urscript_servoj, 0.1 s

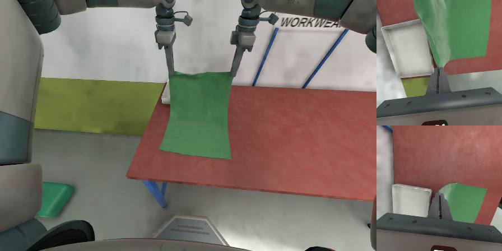R joints 118 22 -108 71 -67 88 -44, 724 -152 258, 9 0 -100, -100 1 -9, 3. L joints 123 18 -119 70 122 -82 -48, 725 138 256, 8 0 -100, -100 1 -8, 4. Torso joints 596. Base. Head 5 47. Camera 136 7 520, 68 6 -73, 8 -100 0
servoj([2.0565, 0.3814, -1.8919, 1.2354, -1.1739, 1.5366, -0.7732]) # right
rq_move(249) # right
servoj([2.1404, 0.3127, -2.0795, 1.2130, 2.1208, -1.4374, -0.8379]) # left
rq_move(246) # left
set_torso([0.596])
set_base([0.000, 0.000, 0.0000])
set_head([0.0847, 0.8189])

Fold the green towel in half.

servoj([2.0569, 0.3818, -1.8919, 1.2363, -1.1743, 1.5360, -0.7731]) # right
rq_move(248) # right
servoj([2.1408, 0.3128, -2.0796, 1.2140, 2.1202, -1.4365, -0.8372]) # left
rq_move(248) # left
set_base([0.000, 0.000, 0.0001])
